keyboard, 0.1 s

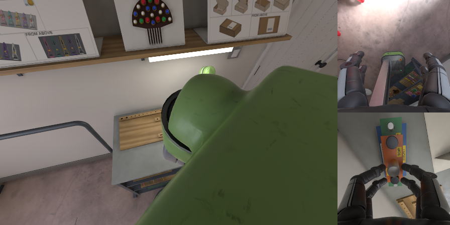R 236 695 659, 0 100 0, -18 0 -98, 33, tips 18 -25 147, 18 24 146, -18 24 147, -18 -24 147. L -299 607 -562, 0 100 0, -82 0 58, 126, tips 18 74 147, 18 -74 147, -18 -74 147, -18 74 147. Base. Head -60 52. Camera 1666, 0 78 62, 100 0 0

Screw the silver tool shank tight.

R> s4 q13
